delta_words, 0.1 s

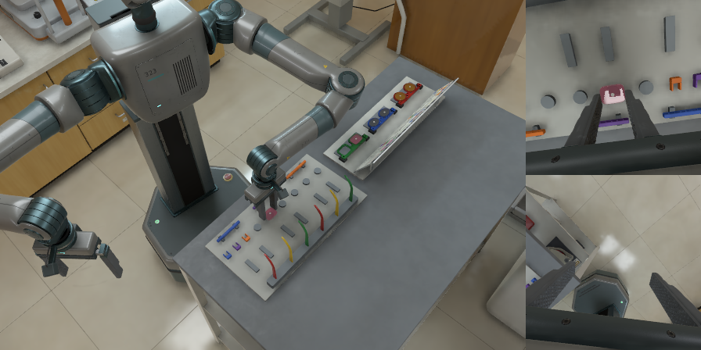R -491 1051 479, 0 100 0, -100 0 6, 128. L -69 1285 775, 0 100 0, -70 0 -72, 40. Base. Camera 1316, -5 81 58, 100 7 0

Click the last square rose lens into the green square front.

R right 0 L right 13 up 24 away 13 close 5 B500500500
